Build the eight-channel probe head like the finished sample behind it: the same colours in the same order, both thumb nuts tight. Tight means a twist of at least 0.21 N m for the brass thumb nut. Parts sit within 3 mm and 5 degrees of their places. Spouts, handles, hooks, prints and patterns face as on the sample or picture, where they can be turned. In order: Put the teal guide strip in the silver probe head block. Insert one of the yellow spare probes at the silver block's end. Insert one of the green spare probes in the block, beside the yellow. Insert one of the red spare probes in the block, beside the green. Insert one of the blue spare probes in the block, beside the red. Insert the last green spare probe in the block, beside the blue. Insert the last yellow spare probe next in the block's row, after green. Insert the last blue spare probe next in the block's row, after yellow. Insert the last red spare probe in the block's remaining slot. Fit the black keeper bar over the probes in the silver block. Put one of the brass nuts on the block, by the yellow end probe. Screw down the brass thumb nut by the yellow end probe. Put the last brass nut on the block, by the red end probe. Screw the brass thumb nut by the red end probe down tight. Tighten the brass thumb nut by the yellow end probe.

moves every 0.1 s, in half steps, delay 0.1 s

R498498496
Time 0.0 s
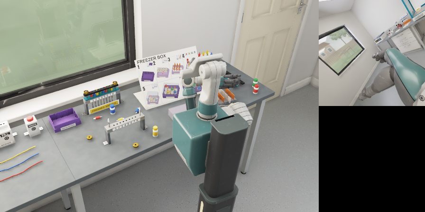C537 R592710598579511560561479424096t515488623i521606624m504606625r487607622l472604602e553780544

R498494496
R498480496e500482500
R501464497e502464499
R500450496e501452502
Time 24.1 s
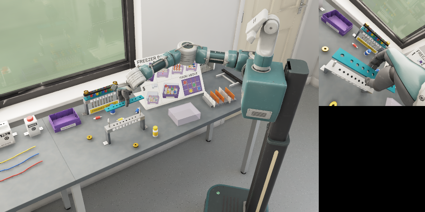C537 R459740568501600500445500584025t514526624i523566625m506567625r490543556l478542550e537688601

R499544494
R502520499
hold
hold
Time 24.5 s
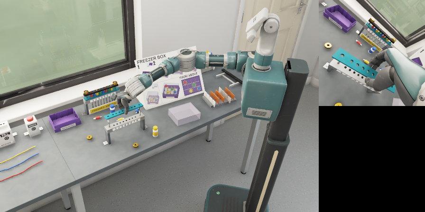C537 R458746567500600500445500584025t514526624i523566625m506567625r490543556l478542550e537692600

hold
hold
R504496500
R505496502
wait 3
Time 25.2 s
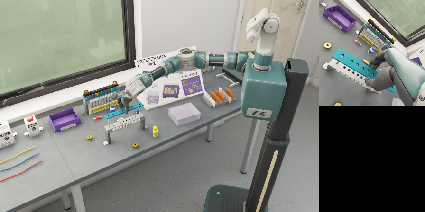C537 R459746568500600500445500584025t514526624i523566625m506567625r490543556l478542550e537692601

Rt502514497m500492497l501499502
hold
hold
Rl501499501
Rm500493497
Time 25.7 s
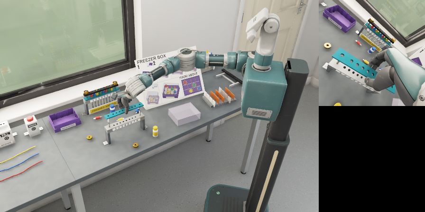C537 R459746568500600500445500584025t515526624i523566625m506566625r490543556l478541552e537692601

Rl501499501
hold
hold
hold
R502508499498502501500
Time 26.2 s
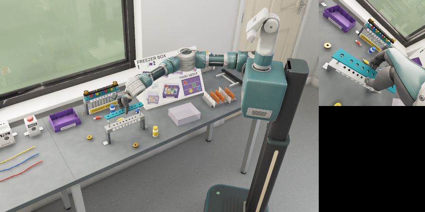C537 R459746568500600500445500584025t515526624i523566625m506566625r490543556l479540553e537692601

R500516500
R501518502
R502516499
R502512499
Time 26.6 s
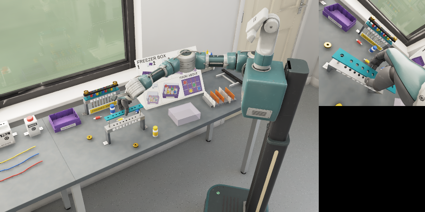C537 R458750568500600499446501584025t515526624i523566625m506566625r490543556l479540553e537694601

R502510499
hold
hold
hold
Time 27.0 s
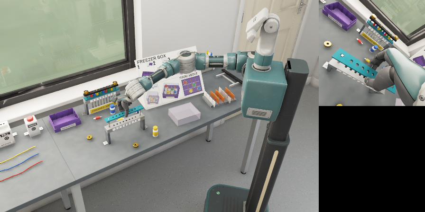C537 R458751568500600499446501584025t515526624i523566625m506566625r490543556l479540553e537695601

R504508498
R504520498
R502532499
R502536499
R502534499
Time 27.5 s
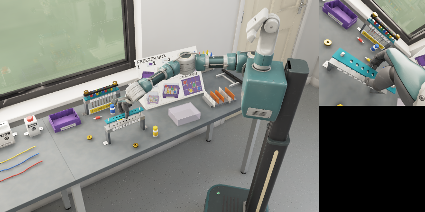C537 R458756568500600499446501584025t515526624i523566625m506566625r490543556l479540553e537698600

R503532496
R501524497
R502516499e504522495
hold
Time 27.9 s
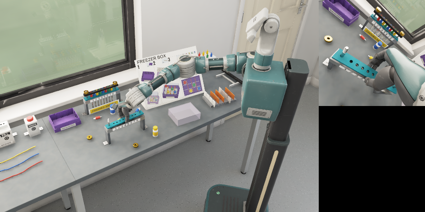C537 R458762568500600499446501584025t515526624i523566625m506566624r490543556l479540553e538702599

Rm500496499l500499501
hold
R504504498
Rt501511498i499495499m500497500
Rt500504500i500498500m500499500
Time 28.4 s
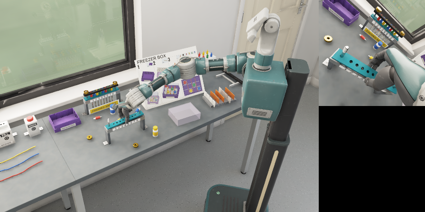C537 R458762568500600499446500584025t515526624i523566625m506566624r490543556l478539553e538702599

Rt500499500i500501500m500501500
R504504498497500499500t500499500i500501500
Rt500499499i500502499m500503500
Rt500498500i500503500m500503501
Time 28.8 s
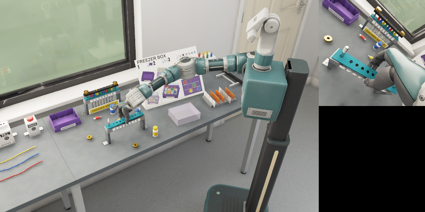C537 R458762568500600499446501584028t515523625i523567625m506566623r490543556l478539553e538702599

Rt500496500i500505500m500506501
Rm500506501
Ri500502500m500507502
Ri500501500m500501501r500500503l501500502
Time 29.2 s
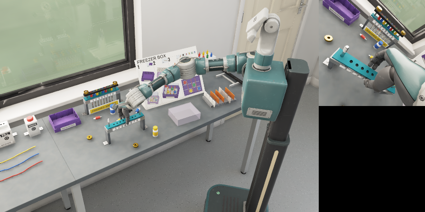C537 R458763568500600498446501584037t515520625i523572625m506572624r490543556l478539553e538703599

R502496499t500501500m500500501r500498506l500500503
R502482499r500499503l501500503
R502462499r500498505
R504430498r500498504l501500502
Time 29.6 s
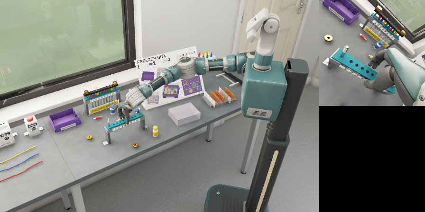C537 R458761568500600498446501584037t515520625i523572625m506573625r490542561l479539556e538701600

R503406501
R504392507r500500502l500500502
R507390517r500500502
R511396539
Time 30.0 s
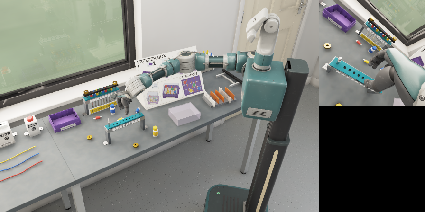C537 R459741569500600498446501584037t515521625i523572625m506573625r490540565l479539558e537691604

R515406560501498502500e511446555
R521420579501496506500l500500501e521456579
R525432588501496511500e533464593
R529446595502496517500
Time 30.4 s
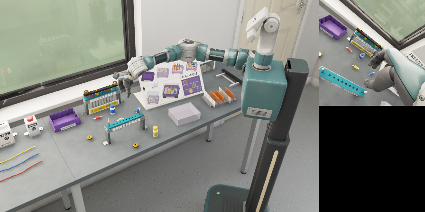C537 R462723583497600499444499583037t515521625i523572625m506573625r490540566l478539559e542682620

R531452599503496523500
R534458600506494529500
R534462600508494529500
R535464599510494528500e576498594
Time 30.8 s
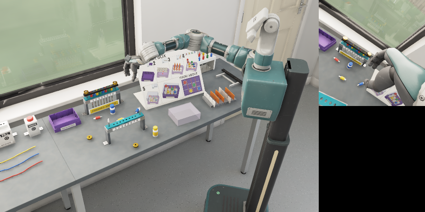C537 R467713604479598501443487581037t515521625i523572625m506573625r490540566l478539560e555681642

R535466599512494523500e576496582
R536466601513494516500e579496574
R536470601513494507500e579498565
R539472601512494501500
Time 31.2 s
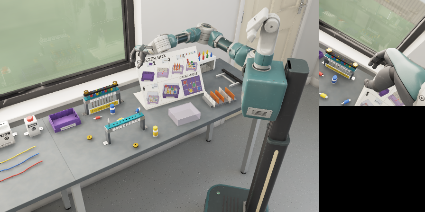C537 R474706626465593508442472577037t515521625i523572625m506573625r490540566l478539560e571680658

R543474600511494499500
R544474599511492499500
R546478598512492498500
R551482598512492496500e584502535
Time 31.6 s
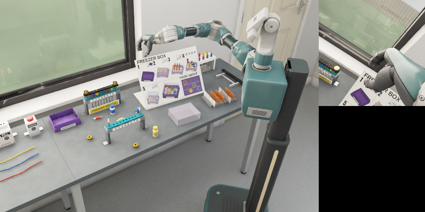C537 R482701647465593513438466571037t515521625i523572625m506573625r490540566l478539560e587681667

R554488596512492496500e585500530
R558490594512492496500
R560494593512492496500
R563498591511492494500
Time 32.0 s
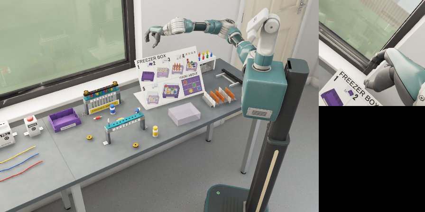C537 R493699668467592519433462564037t515521625i523572625m506573625r490540566l478539560e605682673

R567504589511494494500
R570506587511494494500
R571510585511492494500
R575514583511492494500
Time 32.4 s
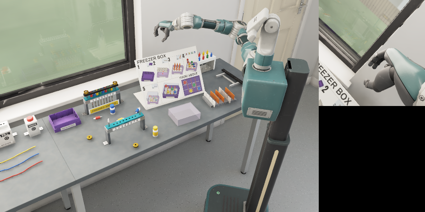C537 R507700688469592524428461558037t515521625i523572625m506573625r490540566l478539560e622686675

R577518579510492493500
R578522577508494494500
R579524574508494494500
R582528570508494494500
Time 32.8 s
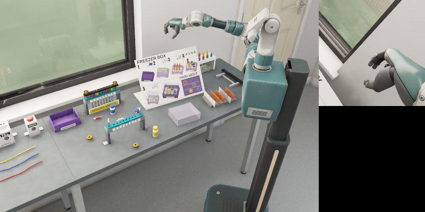C537 R523704705472592528424461551037t515521625i523572625m506573625r490540566l478539560e639689673

R583528569507494492500
R583530569498494488500
R583532569492494484500
R582534568485494483500
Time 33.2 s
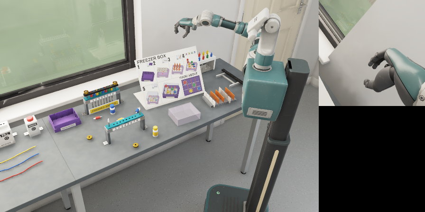C537 R540711720477593528419466547037t515521625i523572625m506573625r490540566l478539560e650690670

R584536567481494481500
R585538564477492482500
R585540564477492485500
R583546560481494490500
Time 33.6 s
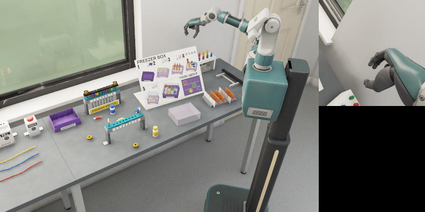C537 R558719734488598513413483546037t515521625i523573625m506573625r490540566l478539560e651690669

R579554556485496492500
R575566549491496496500
R568576544496496497500
R553586533
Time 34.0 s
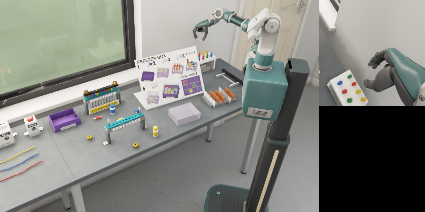C537 R574732745492600503411491545037t515521625i523573625m506573625r490540566l478539560e651691669

R536590522
R521574510
R510550502
R503522496e488512502
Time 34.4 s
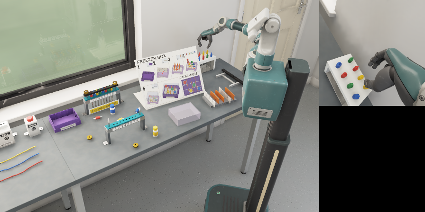C537 R581748750492600504411492544037t515521625i523573625m506573625r490540566l478539560e650691670

R500506496e492512502
hold
hold
R500508496500498500500t500504500i501498500m500497500
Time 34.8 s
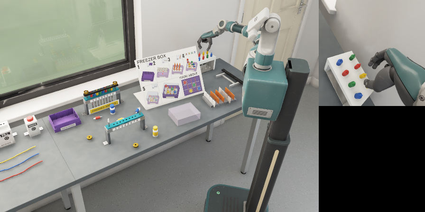C537 R581750750492600504411491544037t515521625i523573625m506573625r490540566l478539560e650693670

R499518494t500506500i501496500m500495500
R499528494i500496500m500495500
R502532495t500502499i499500500m500499500
R502530495t501506498i499498499m500497499r500500499l501501499
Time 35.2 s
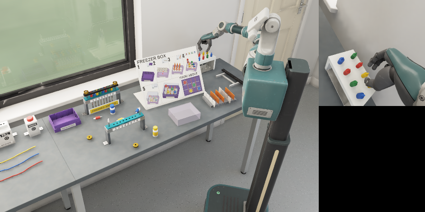C537 R581754750492600504410491543028t515526625i524569625m506568625r490540566l478539560e649693670

R500524496t500501500i500498500m500499500r500501500l501501500
R500512496t500502500i500499500m500498500
Rt500506499i500497500m500497499r500500498l500500498
R502498495t500499500i500499500m500501500r500499500l500499500
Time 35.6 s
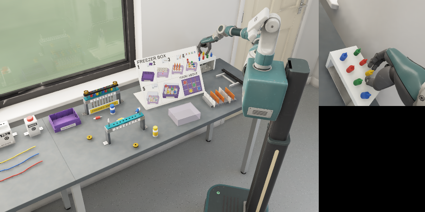C537 R581759750492600504410491543024t515528624i523568625m506567625r490541566l479539559e647693671

Rm500501500
Rt500499501i501499501m500499501r500500501l500500501
Rt500503501i500497501m500496501
Ri500495500
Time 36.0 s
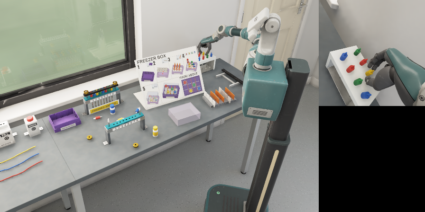C537 R581760750492600504410491543022t515529624i524566626m506565625r490540566l479539559e647693671

Rt500505500i500493500m500495500
Rt500505500i500493500m500494500
Rt500505500i500494500m500494500
Rt500505500i500493500m500494500
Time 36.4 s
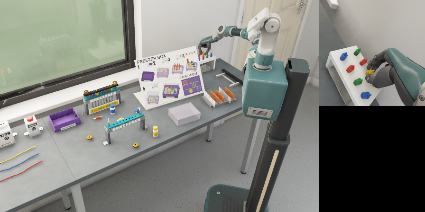C537 R581760750492600504410491543009t515534625i524559626m506559626r490540566l479539559e647693671

Rt500501499i500497499m500499499
Rt500507497i499496498m500497498r500500499
Rt501513495i498495497m500495497r500500497l500500498
R500494496t502517494i498493497m500493497l501500497
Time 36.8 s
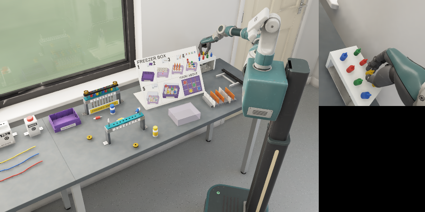C537 R581760750492600504410491543007t515535624i524556626m506557625r490540565l479539559e647693671

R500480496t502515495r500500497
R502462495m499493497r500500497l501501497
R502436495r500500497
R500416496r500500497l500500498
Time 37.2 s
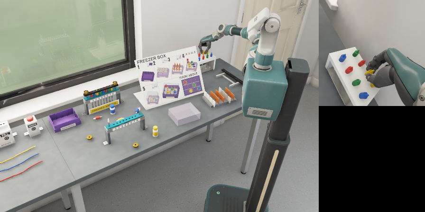C537 R581755750492600504410491543005t515537624i524556625m506556625r490540562l479540555e649693670

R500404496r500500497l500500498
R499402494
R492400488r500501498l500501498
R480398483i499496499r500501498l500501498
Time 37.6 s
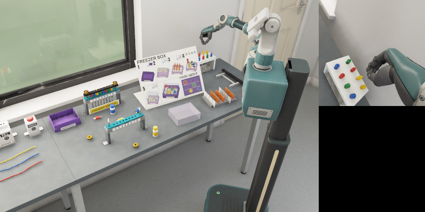C537 R581736750492600504410491543000t516544622i523553624m506552623r490540558l479540553e651691670

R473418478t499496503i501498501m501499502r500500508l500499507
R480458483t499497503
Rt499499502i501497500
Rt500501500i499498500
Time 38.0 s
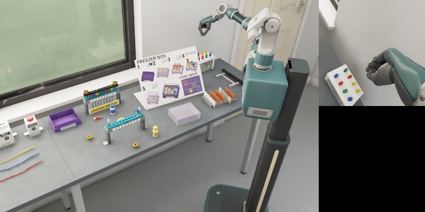C537 R577723747492600503410492543000t515541624i524552626m507551625r490540565l479539559e649691670

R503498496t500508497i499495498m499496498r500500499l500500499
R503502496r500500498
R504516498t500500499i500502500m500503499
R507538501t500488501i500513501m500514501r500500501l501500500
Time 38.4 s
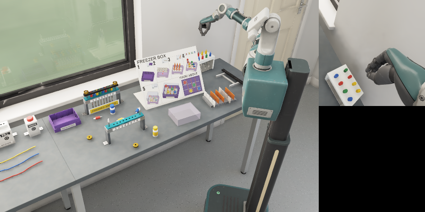C537 R577723747492600503410492543000t515543624i524550625m506551625r490540565l478539559e649691670

R511564503t500481501i500514500m500517501l501500501
R514582506i500515500m500515501
R514590506i500510500m500508500l500500501
R514584506
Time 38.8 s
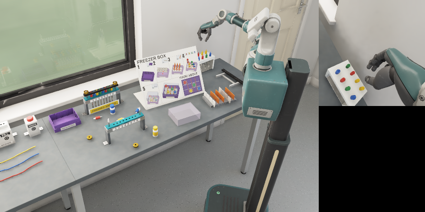C537 R579735748492600503410492543023t515527625i524564625m506567626r490540566l479539559e651691670

R511564503
R507542501
R503520496
hold
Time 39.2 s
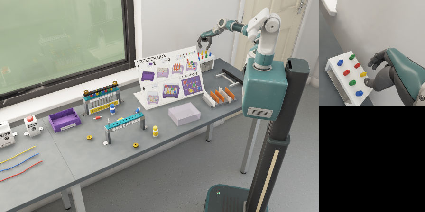C537 R581750750492600504410492543031t515524625i524570626m506570626r490540566l479539560e650692670

hold
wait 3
R499496494
hold
hold
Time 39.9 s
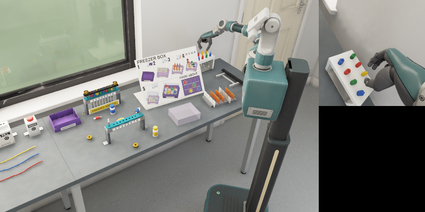C537 R581750750492600504410491543031t515524625i524570626m506570626r490540566l479539560e650691670

R502498495
hold
Rt500503500i500498500m500498500
R495504498t500505499i499497499m500498499
R490514503t500502500i500498500m500499500
R490526503i500499500m500499500
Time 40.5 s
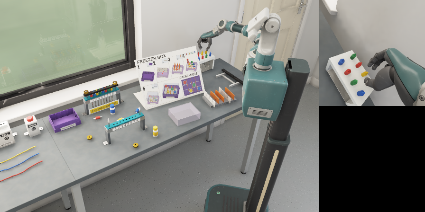C537 R580751750492600504410491543026t515527624i524568625m506568625r490540566l479539560e648692670

R494534501i500499500m500499500
R499534498
R500528496t500501500
R500516496
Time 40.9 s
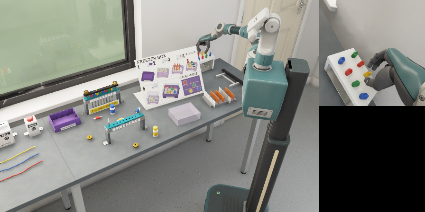C537 R579758751492600504410491543026t515526625i524567625m506567625r490540566l479539560e645692671

R502506495
hold
hold
hold
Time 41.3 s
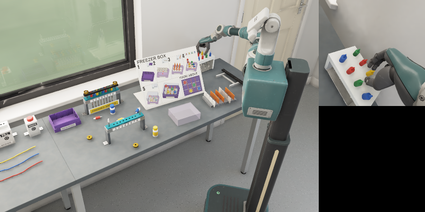C537 R579760751492600504410491543025t515527625i524567625m506567625r490540566l479539560e645692672

hold
Rt500504500i500497500m500496500
Rt500505500i500496500m500495500
Rt500505500i500496500
Rt500505500i500495500m500495500
Rt500505500i500495500m500495500
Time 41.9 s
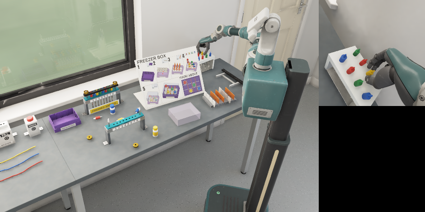C537 R579760751492600504410491543016t515532625i524563625m506563625r490540566l479539560e645692672

Rt500505500i500495500m500495500
Rt499505500i500495500m500495500
R500496496t499500500i500495500m500500499
Ri500495500m500501499
